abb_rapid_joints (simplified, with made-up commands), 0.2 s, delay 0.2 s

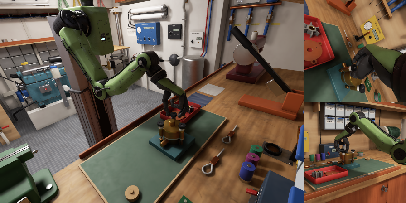R joints 29 7 98 -87 -20, 616 -236 1022, 7 -32 -95, 98 22 0, 28, tips 15 25 124, 23 68 125, 6 68 126, -10 40 66. Torso joints 802. Camera 772 -700 1347, -41 77 -48, 90 44 -6
MoveAbsJ [29.0,7.2,98.1,-86.9,-20.1], v10, fine, tool0;
g_MoveTo 27.6;
Set_thumb [14.9,25.4,124.3];
Set_index [23.5,68.2,125.2];
Set_middle [5.9,67.7,125.5];
Set_ring [-9.9,40.1,66.4];
Set_torso [802.1];

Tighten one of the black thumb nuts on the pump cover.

MoveAbsJ [29.0,7.2,98.1,-86.9,-20.0], v10, fine, tool0;
g_MoveTo 16.7;
Set_thumb [15.0,28.9,124.4];
Set_index [23.5,62.6,125.2];
Set_middle [5.9,59.3,125.6];
Set_ring [-9.9,40.3,66.7];
